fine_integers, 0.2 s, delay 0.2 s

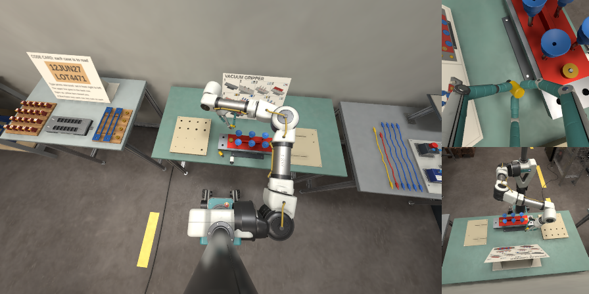R 583 -67 105, -14 -39 -91, -60 76 -24, 18, tips 0 -13 197, 15 8 199, -15 7 199. Base. Camera 104 -3 955, 36 1 -93, 1 -100 0
58336,-6698,10489,8643,-27025,4946,1781,0,-1301,19742,1491,759,19870,-1453,708,19871,0,0,0

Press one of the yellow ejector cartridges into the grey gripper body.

55736,-4671,13334,11280,-25720,479,276,0,-875,19609,-24,454,19353,43,411,19372,2,1,1
